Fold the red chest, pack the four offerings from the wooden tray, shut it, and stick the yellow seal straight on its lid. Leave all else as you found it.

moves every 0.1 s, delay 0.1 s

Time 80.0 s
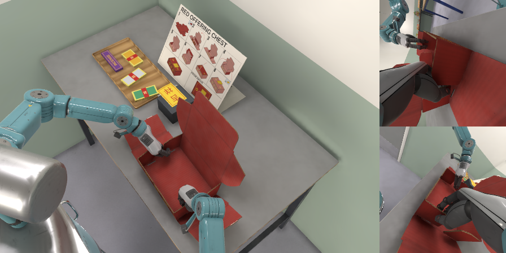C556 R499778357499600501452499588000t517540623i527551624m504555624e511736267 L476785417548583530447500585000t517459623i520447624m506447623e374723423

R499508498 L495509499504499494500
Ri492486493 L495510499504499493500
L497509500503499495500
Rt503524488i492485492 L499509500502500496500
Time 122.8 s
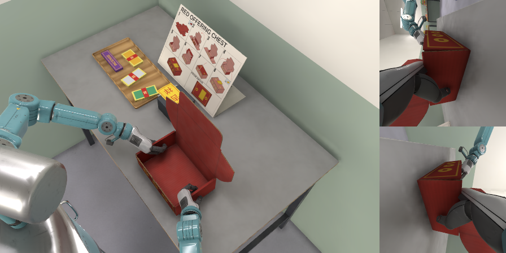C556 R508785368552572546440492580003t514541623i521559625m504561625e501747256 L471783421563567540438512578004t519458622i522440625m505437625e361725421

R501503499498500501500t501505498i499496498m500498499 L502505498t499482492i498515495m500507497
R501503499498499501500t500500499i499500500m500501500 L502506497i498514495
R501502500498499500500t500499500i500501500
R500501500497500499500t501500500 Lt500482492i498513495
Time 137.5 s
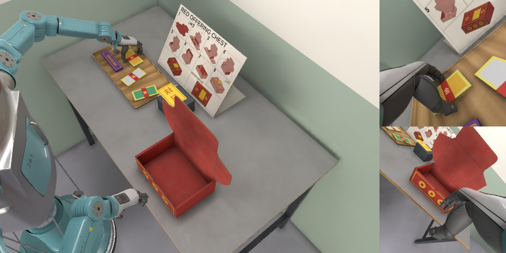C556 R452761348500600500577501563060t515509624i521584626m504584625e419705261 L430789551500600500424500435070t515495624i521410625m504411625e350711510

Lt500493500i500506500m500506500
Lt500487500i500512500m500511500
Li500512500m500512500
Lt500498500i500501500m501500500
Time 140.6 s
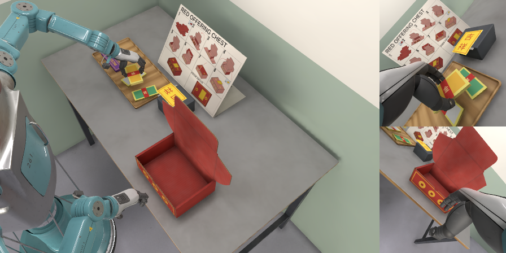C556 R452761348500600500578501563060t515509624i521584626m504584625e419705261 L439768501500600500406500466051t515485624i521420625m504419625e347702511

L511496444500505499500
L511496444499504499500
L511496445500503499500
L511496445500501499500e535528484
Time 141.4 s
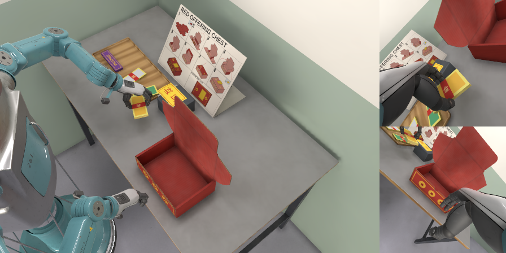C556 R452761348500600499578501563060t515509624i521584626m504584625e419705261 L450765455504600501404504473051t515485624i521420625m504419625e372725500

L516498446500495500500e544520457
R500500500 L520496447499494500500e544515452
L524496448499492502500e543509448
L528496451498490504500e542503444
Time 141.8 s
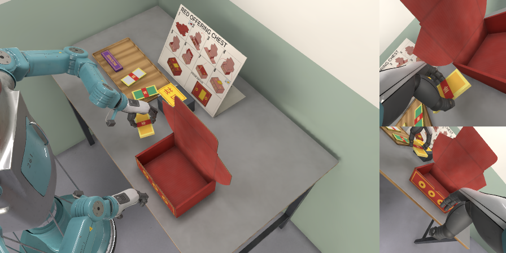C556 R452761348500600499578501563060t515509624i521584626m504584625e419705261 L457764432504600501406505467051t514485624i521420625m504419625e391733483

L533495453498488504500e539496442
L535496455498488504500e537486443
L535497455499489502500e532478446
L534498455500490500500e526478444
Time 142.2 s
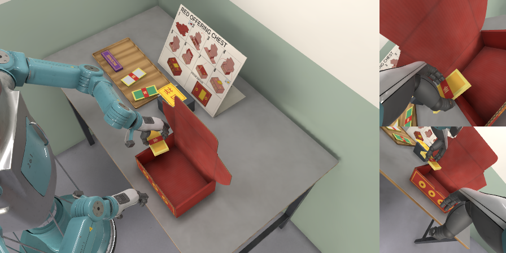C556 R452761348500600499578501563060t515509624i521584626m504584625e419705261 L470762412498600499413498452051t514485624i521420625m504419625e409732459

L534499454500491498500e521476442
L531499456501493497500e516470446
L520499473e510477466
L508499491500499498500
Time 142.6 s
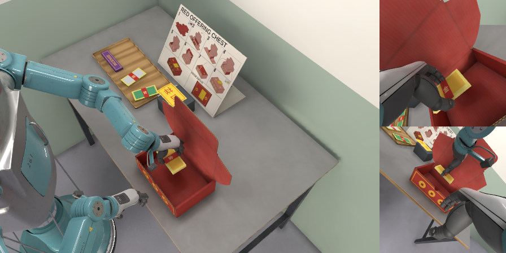C556 R452761348500600499578501563060t515509624i521584626m504584625e419705261 L485762394498600500420499440051t514485624i521420625m504419625e419720435

hold
hold
hold
L497520499e499502502
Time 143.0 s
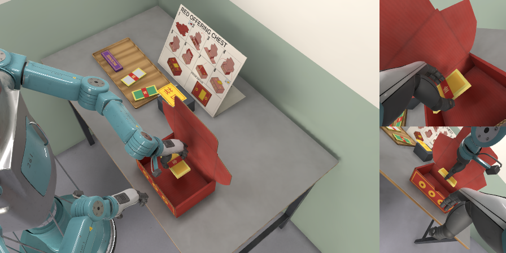C556 R452761348500600500577501563060t515509624i521584626m504584625e419705261 L487761392500600500420500439051t514485624i521420625m504419625e419718433

L495540499500501500500e499503503
L497548500e499504500
L499544500e497507495
L500536499
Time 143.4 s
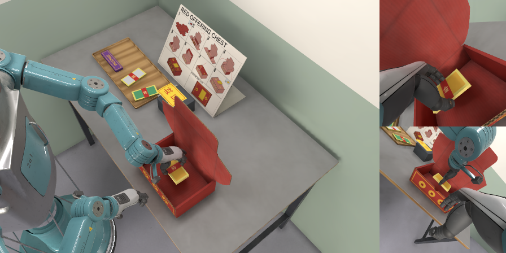C556 R452761348500600500578501563060t515509624i521584626m504584625e419705261 L486774391500600500420500440051t514485624i521420625m504419625e419719433

L499529499
L500521500
L500514501t501486498i500509499m500505499
L500506500t500495500i500503500m500502500
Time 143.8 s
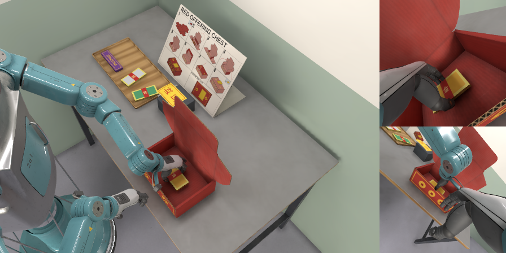C556 R452761348500600500578501563060t515509624i521584626m504584625e419705261 L485787391500600500420500440051t514485624i521420625m504419625e417723429

Lt500501500i500499500m500499500
L500500500t500501500
Lt500501500i500498500m500498500
Lt500502500i500498500m500497500
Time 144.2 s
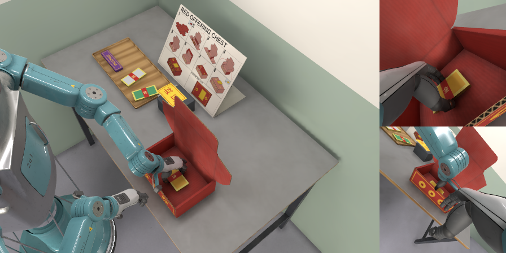C556 R452761348500600500577501563060t515509624i521584626m504584625e419705261 L485789391500600500420500440055t514487624i521418625m504418625e416724429

Lt500506500i500494500m500494500
Lt501508500i500494500m500494500
Lt501506500m500497500
Lm500499500
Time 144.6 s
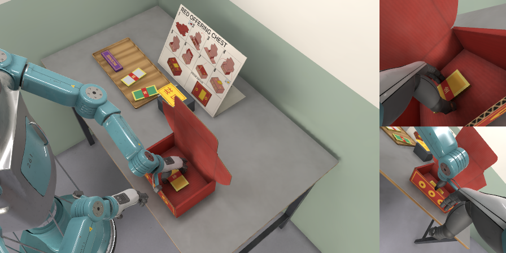C556 R452761348500600500577501563060t515509624i521584626m504584625e419705261 L485789391500600500420500440067t515494625i521412625m504412625e416724429

hold
hold
L500478500
L500455500
L499444501e512474518
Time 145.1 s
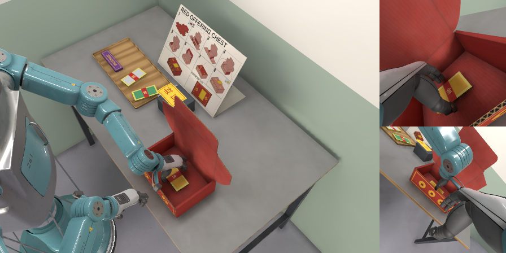C556 R452761348500600500577501563060t515509624i521584626m504584625e419705261 L486783391500600500420500440069t515495625i521412625m504412625e417723430

L496447504499502502500e513468522
L487454514498507504500e509472537
L477461523497512506500i500499500m500499500
L470469531497516507500
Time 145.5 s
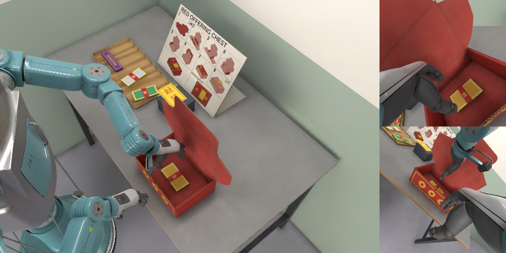C556 R452761348500600500577500563060t515509624i521584626m504584625e419705261 L482762395497600498416497446069t515495625i521411625m504412625e421712441

L468475536497517508500t500501500
L469479539498518508500
L470481540498518508500e480489555
L470482542499518507500
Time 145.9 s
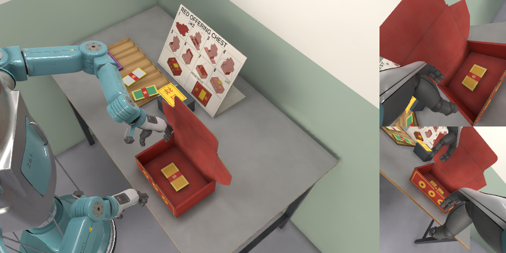C556 R452761348500600500577500563060t515509624i521584626m504584625e419705261 L468751409487599496406487468070t515496625i521411625m504411625e417708465

L471484544499519506500
L474489546499519505500
L477495549499519504500i500499500m500499500
L481501551499518503500
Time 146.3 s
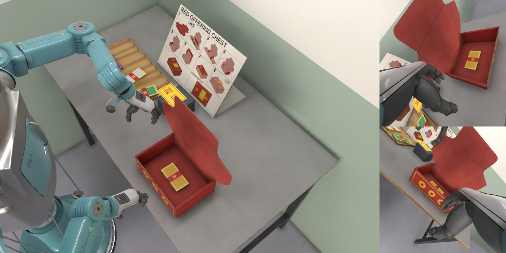C556 R452761348500600500577500563060t515509624i521584626m504584625e419705261 L456746428479598499402479495070t515496625i521411625m504411625e405704486

L484506552499518501500
L488511552499517499500
L491514552499516498500t500501500e455496527
L494517552499516497500e458495521
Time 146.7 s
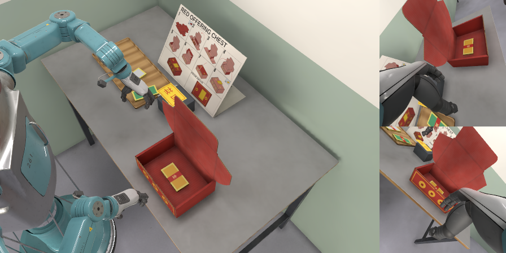C556 R452761348500600500577500563060t515509624i521584626m504584625e419705261 L449749449480598503404480520071t515496625i521410625m504410625e385704502

L495519552499515497500
L495519552499514496500
L494519551499514496500
L494519551499514496500
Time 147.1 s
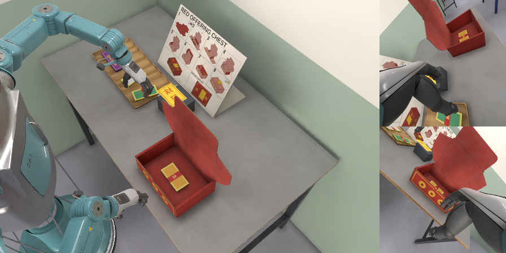C556 R452761348500600500577500563060t515509624i521584626m504584625e419705261 L447756471486599505410485540072t515497625i521410625m504410625e368702509

L492518552498513496500m500499500
L490517552498512496500
L488516552498512496500
L487514551498511496500
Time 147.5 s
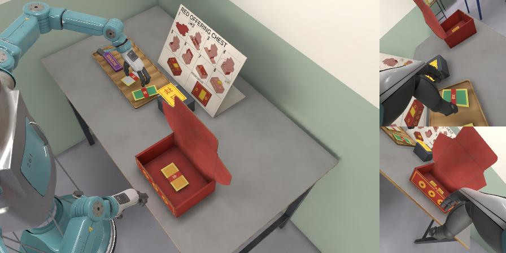C556 R452761348500600500577500563060t515509624i521584626m504584625e419705261 L443764493492600504418491556072t515497625i521410625m504409625e359702511

L485514552498510496500
L484513551497509496500
L485512547497509496500
L491508530499506497500
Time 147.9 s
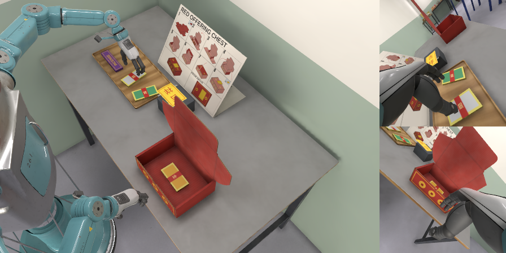C556 R452761348500600500577500563060t515509624i521584626m504584625e419705261 L436769514498600500426499567072t515497625i521410625m504409625e356704511

hold
L500500501
hold
L500500500
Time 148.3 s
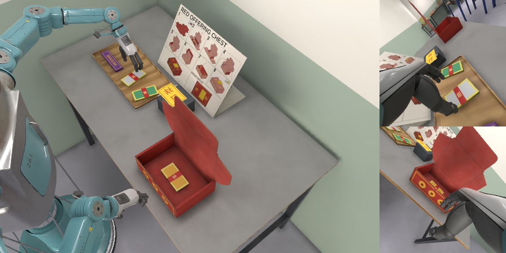C556 R452761348500600500578501563060t515509624i521584626m504584625e419705261 L435771520500600500429500570072t515497625i521410625m504409625e358705510

L500511499
L500530498e509509498
L500539498
L500533499
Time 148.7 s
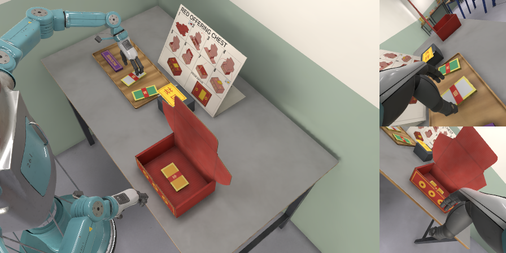C556 R452761348500600500577501563060t515509624i521584626m504584625e419705261 L434779519500600500429500570072t515497625i521410625m504409625e359707510

L499524499
L500518499
L500511500
L500505500
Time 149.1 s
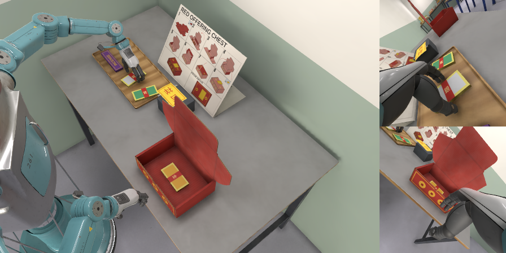C556 R452761348500600500577500563060t515509624i521584626m504584625e419705261 L434789519500600500429500570072t515497625i521410625m504409625e362712508

hold
hold
Lt500495500i500506500m500506500
Lt500490500i500512500m500511500
Lt500489500i500513500m500512500
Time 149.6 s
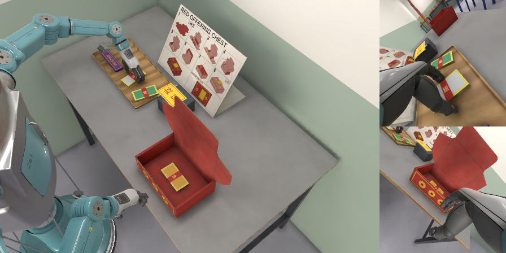C556 R452761348500600500578501563060t515509624i521584626m504584625e419705261 L434789519500600500429500570071t515496625i521411625m504410625e363713508

Lt500489500i500505500m500506500
Lt500502500m500505500
Lt500498500i500503500m500501500
Lt500491499i499508499m500503499
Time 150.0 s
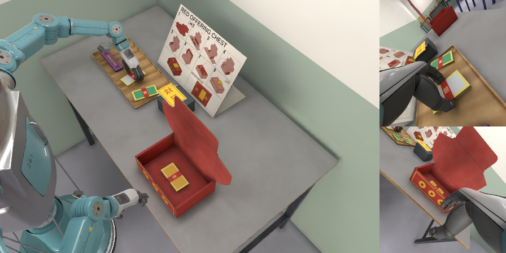C556 R452761348500600500578501563060t515509624i521584626m504584625e419705261 L434789519500600500429500570054t515488625i521420625m504420625e363713508

Lt501482498i499511499m500504499
Lt501481498i499511499m500505499
Lt501480497i500513498m500507499
Li500514498m501508499
hold
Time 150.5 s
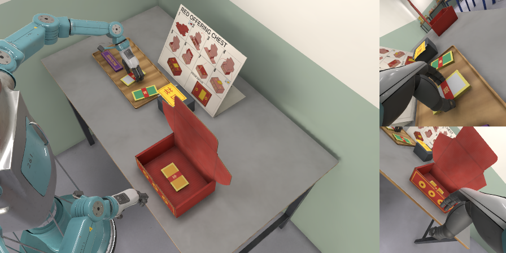C556 R452761348500600500577501563060t515509624i521584626m504584625e419705261 L434789519500600500429500570051t515487625i521422625m504421625e363713508

hold
L500491500
L501480499
L502466493
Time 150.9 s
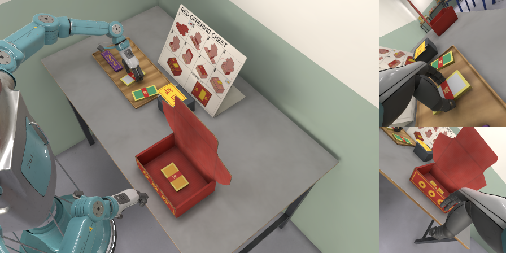C556 R452761348500600500577501563060t515509624i521584626m504584625e419705261 L434788519500600500429500570051t515488624i521422625m504421625e362712508

L503460483500501500500
L505468468500502500500
L507482455499503501500
L509491448499503501500
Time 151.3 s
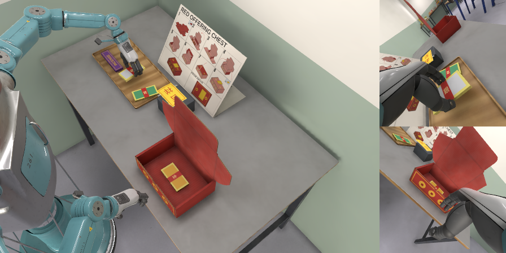C556 R452761348500600500577501563060t515509624i521584626m504584625e419705261 L436774512500600501430500571051t515488624i521422625m504421625e357705511

L509493447500503500500
L509494446500503500500e508499499
L509494446500503500500e512500498
L509494446501503501500e515502497
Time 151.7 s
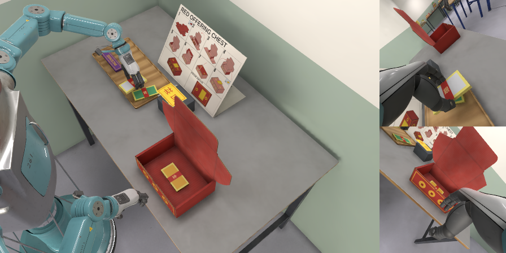C556 R452761348500600500578501563060t515509624i521584626m504584625e419705261 L440770490499600501433499574051t515488624i521422625m504421625e358704511

L507495446
L507494446501502501500
L508494446501502501500
L509495447501502501500
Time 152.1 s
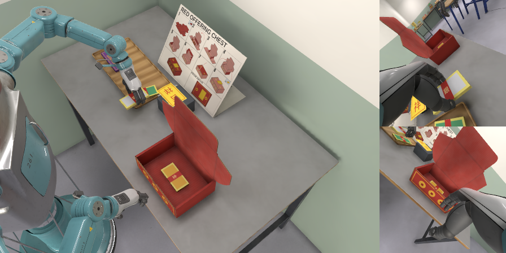C556 R452761348500600500578501563060t515509624i521584626m504584625e419705261 L444768467498600503435497576051t515488624i521422625m505421625e365706509

L511495447501501501500
L513495447501499501500
L516494448500498501500e538506480
L521494451500496500500
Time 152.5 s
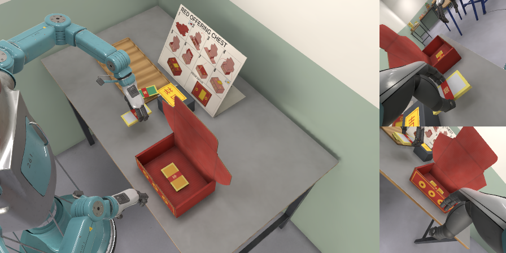C556 R452761348500600499578501563060t515509624i521584626m504584625e419705261 L449766445497600505436494577051t515488624i521422625m505421625e379711503

L525494453500495500500t502480497m499507498
L528494454499493500500
L531495456499492499500
L533495457499492498500
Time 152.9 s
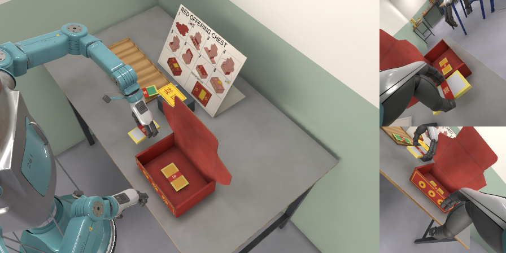C556 R452761348500600499578501563060t515509624i521584626m504584625e419705261 L459763425495600504431494572051t516488624i521422625m504422625e395713492

L533496458499493498500
L532497458498495498500e529499460
L532498457498496498500
L532498457498496497500
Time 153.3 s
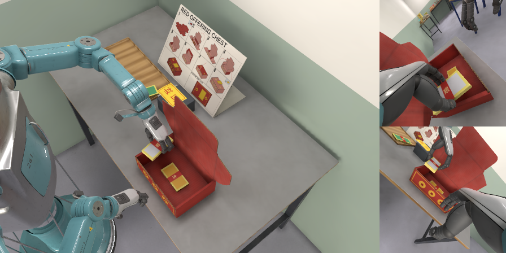C556 R452761348500600499578501563060t515509624i521584626m504584625e419705261 L473762407497600502424496565051t516488624i521422625m503422625e409714476

L530499460498497497500
L519499475
L508500491
hold
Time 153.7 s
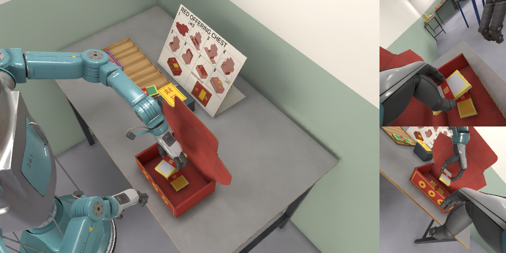C556 R452761348500600500578501563060t515509624i521584626m504584625e419705261 L485761391499600500422499562051t516488624i521422625m503422625e417714459

hold
hold
hold
L500518501
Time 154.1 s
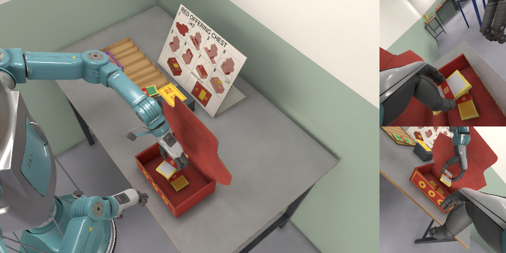C556 R452761348500600500577501563060t515509624i521584626m504584625e419705261 L486761391500600500422500562051t516488624i521422625m503422625e417714459

L500537501
L500545500t500481497
L500540499
L499532499
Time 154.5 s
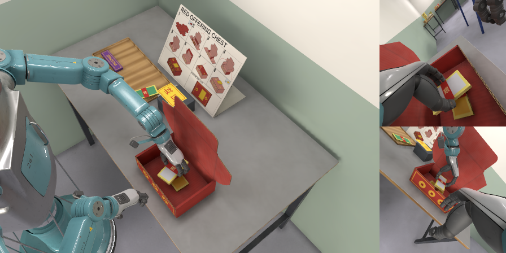C556 R452761348500600500578501563060t515509624i521584626m504584625e419705261 L486775391500600500422500562051t516488624i521422625m503422625e416720457

L500524500e498507495
L500517500
L500511500t500485498i500510498m501505499
L500506500t500495500i500503500m500502500
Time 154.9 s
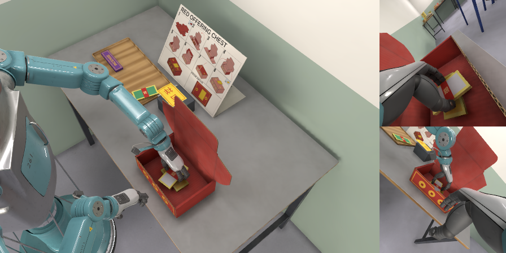C556 R452761348500600500578501563060t515509624i521584626m504584625e419705261 L485785391500600500422500562051t515488624i521423625m503422625e415724455

Lt500501500i500499500m500499500
L500500500t500501500i500498500
Lt500501500i500498500m500498500
Lt500502500i500498500m500497500
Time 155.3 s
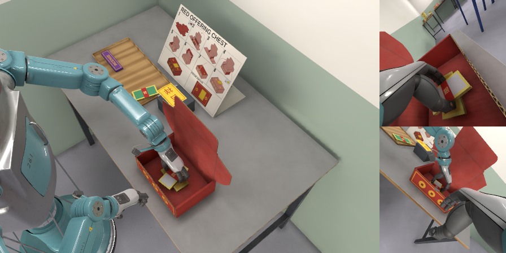C556 R452761348500600500577501563060t515509624i521584626m504584625e419705261 L486786391500600500422500562055t515490624i521421625m504420625e414725454

Lt500505500i500493500m500494500
Lt500506500i500491500m500492500
Lt500504500i500493500
Lt500501500
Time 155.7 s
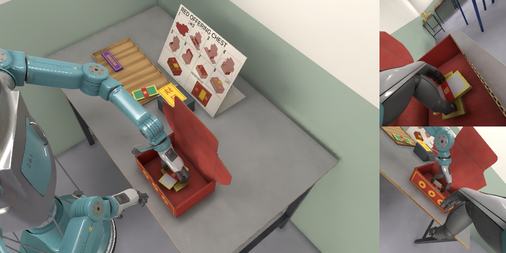C556 R452761348500600500578501563060t515509624i521584626m504584625e419705261 L485786391500600500422500562067t515495624i521413626m504413625e414725454

hold
hold
L500478500
L500456501
L497447507500501500500
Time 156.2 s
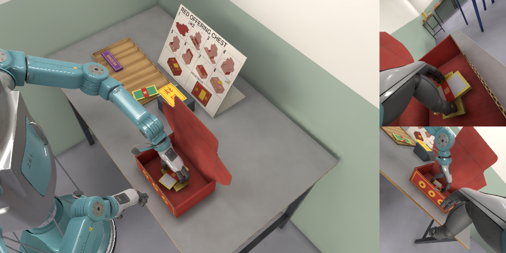C556 R452761348500600500577501563060t515509624i521584626m504584625e419705261 L485783391500600500422500562069t515495624i521411626m504412625e415724455

L492454515500503500500t500499500
L485471528500506500500i500501500m501501500
L478488541500509500500t500498500i500502500e483493544
L474499548499509500500t501496500e476497548
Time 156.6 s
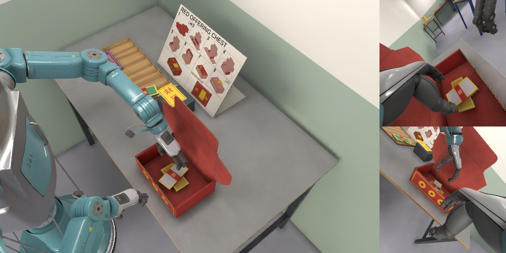C556 R452761348500600500577500563060t515509624i521584626m504584625e419705261 L482764397501600500424501565068t515495624i521411626m504412625e414716466

L474502548499507500500t500498500m500502500
L473503547t500497500i500501500
L472503547499499500500t500493500i500505500m500503500
L471503547499494499500t500499500i500501500m500501500
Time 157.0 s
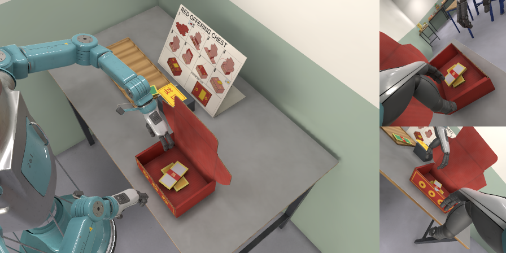C556 R452761348500600500577501563060t515509624i521584626m504584625e419706261 L471764417502600499431502572064t515492624i521413626m504413625e402716485

L471504546499490499500t500495500i500503500m500502500
L471505546499486500500t500502500i500499500m500501500
L473504546499483500500i500501500
L474504547500483500500m500501500
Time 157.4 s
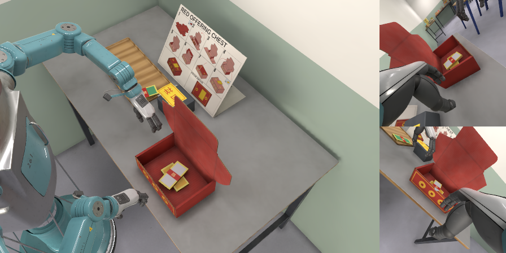C556 R452761348500600500577500563060t515509624i521584626m504584625e419706261 L458766436504600497422504562057t515488624i521416626m504415625e383715500

L476503548500483500500t500501500e458484520
L477503549500483501500
L478503550500483501500t500499500
L479503550500484501500m500501500
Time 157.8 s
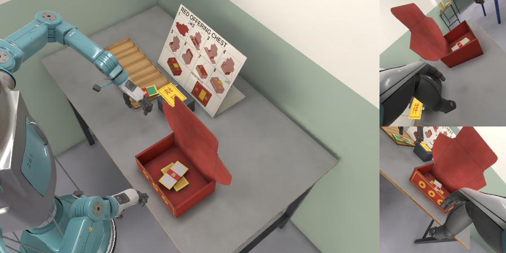C556 R452761348500600500577500563060t515509624i521584626m504584625e419705261 L447767456504600498409505541059t515490624i521416626m504416625e365709508

L481503550500484501500
L481502550500484501500i500501500
L481502550501484501500i500500499
L481502551501484501500i500501500m500501500
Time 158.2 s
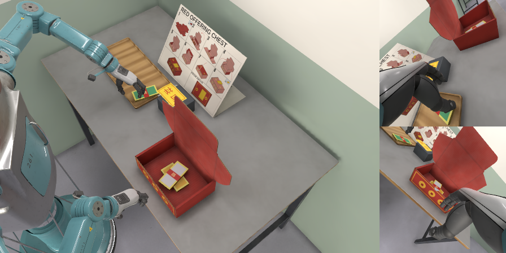C556 R452761348500600500577501563060t515509624i521584626m504584625e419705261 L438768477504600498402504518058t515489624i521417626m504417625e349701512

L481502551500484501500
L481502551500484501500
L481502550500484501500i500501500
L480502550500484501500
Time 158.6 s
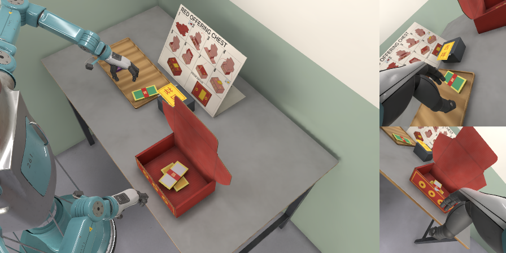C556 R452761348500600500577501563060t515509624i521584626m504584625e419705261 L430769499503600499400503494057t515489624i521417626m504418625e339693512

L479502550501484501500
L478502549501483501500t500499500m500501500
L477502549500483501500
L475502548500483501500e488493497
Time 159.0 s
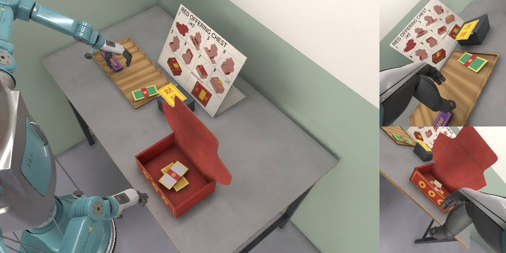C556 R452761348500600500578501563060t515509624i521584626m504584625e419705261 L421770520501600500404501471056t515489624i521418625m504418625e333687511

L473502547500483501500e488496497
L473501546500483501500e493495498
L474501544500484501500e494495498
L483501528501490500500e497498499
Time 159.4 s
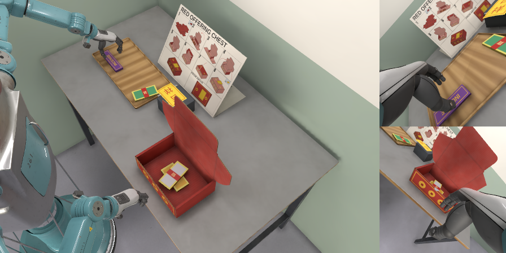C556 R452761348500600500578500563060t515509624i521584626m504584625e419705261 L409771539500600499414500448055t515488624i521418625m504418625e329684509

L494500510501496500500
hold
hold
L501500500
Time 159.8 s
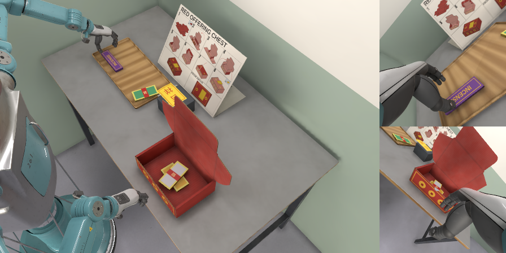C556 R452761348500600500577501563060t515509624i521584626m504584625e419706261 L404771546500600500420500440055t515488624i521418625m504418625e328684509

hold
hold
L501520499
L502539499
L502540499
